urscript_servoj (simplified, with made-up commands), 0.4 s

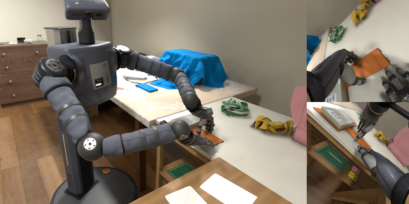R joints 50 15 -53 75 69 -62 -35, 579 32 742, 3 11 -99, 28 95 11, 28, tips 55 103 75, 26 141 101, 4 153 102, -17 145 97, -40 123 85. L joints 69 32 -83 91 40 -105 119, 578 213 764, 1 0 -100, -45 -89 0, 66, tips 15 -7 125, 21 -86 125, 4 -90 125, -13 -92 121, -28 -93 108. Torso joints 588. Base. Camera 795 -741 1310, -44 82 -38, 88 48 2
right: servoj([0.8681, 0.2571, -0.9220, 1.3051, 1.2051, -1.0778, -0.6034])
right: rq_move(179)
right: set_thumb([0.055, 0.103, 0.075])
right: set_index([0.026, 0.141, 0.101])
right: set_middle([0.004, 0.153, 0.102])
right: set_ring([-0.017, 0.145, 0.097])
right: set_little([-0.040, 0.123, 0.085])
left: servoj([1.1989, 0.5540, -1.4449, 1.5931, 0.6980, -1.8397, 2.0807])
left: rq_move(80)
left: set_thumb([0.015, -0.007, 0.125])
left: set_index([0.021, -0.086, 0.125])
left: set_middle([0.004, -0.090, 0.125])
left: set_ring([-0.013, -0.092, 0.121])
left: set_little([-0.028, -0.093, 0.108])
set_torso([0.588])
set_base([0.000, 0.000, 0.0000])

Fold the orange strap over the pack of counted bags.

right: servoj([0.8691, 0.2559, -0.9219, 1.3023, 1.2057, -1.0781, -0.6044])
right: rq_move(180)
right: set_index([0.027, 0.143, 0.097])
right: set_little([-0.040, 0.123, 0.086])
left: servoj([1.2025, 0.5585, -1.4541, 1.5954, 0.7071, -1.8356, 2.0840])
left: rq_move(131)
left: set_thumb([0.016, -0.013, 0.125])
left: set_index([0.021, -0.081, 0.125])
left: set_middle([0.004, -0.085, 0.125])
left: set_ring([-0.013, -0.081, 0.121])
left: set_little([-0.028, -0.083, 0.110])
set_base([0.000, 0.000, -0.0004])
